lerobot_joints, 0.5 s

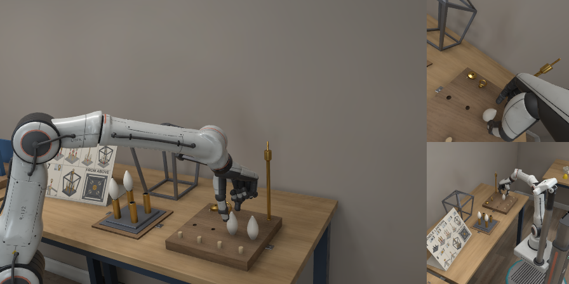R joints 30 11 96 16 56 -69, 631 -208 83, -1 1 -100, 99 16 -1, 30, tips 21 31 177, 21 103 178, 9 62 105, -14 57 94, -30 55 85. Torso joints 377. Base. Camera -231 -965 680, 69 65 -31, 67 -74 -6
{"j1.pos": 29.5, "j2.pos": 10.9, "j3.pos": 95.7, "j4.pos": 16.0, "j5.pos": 55.8, "j6.pos": -69.5, "grip.pos": 22, "thumb_x.pos": 20.8, "thumb_y.pos": 31.0, "thumb_z.pos": 176.7, "index_x.pos": 21.4, "index_y.pos": 102.5, "index_z.pos": 178.2, "middle_x.pos": 9.2, "middle_y.pos": 61.8, "middle_z.pos": 105.1, "ring_x.pos": -14.3, "ring_y.pos": 57.1, "ring_z.pos": 93.9, "little_x.pos": -30.4, "little_y.pos": 55.3, "little_z.pos": 84.6, "t1.pos": 376.7, "forward.pos": 0.0, "left.pos": 0.0, "turn_left.pos": 0.0}

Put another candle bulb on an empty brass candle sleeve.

{"j1.pos": 29.5, "j2.pos": 11.1, "j3.pos": 97.0, "j4.pos": 17.1, "j5.pos": 53.8, "j6.pos": -69.9, "grip.pos": 22, "thumb_x.pos": 20.4, "thumb_y.pos": 30.9, "thumb_z.pos": 176.8, "index_x.pos": 22.1, "index_y.pos": 102.6, "index_z.pos": 178.1, "middle_x.pos": 9.1, "middle_y.pos": 62.1, "middle_z.pos": 104.8, "ring_x.pos": -14.4, "ring_y.pos": 57.1, "ring_z.pos": 93.4, "little_x.pos": -30.0, "little_y.pos": 55.3, "little_z.pos": 84.5, "t1.pos": 376.8, "forward.pos": 0.1, "left.pos": 0.1, "turn_left.pos": 0.0}
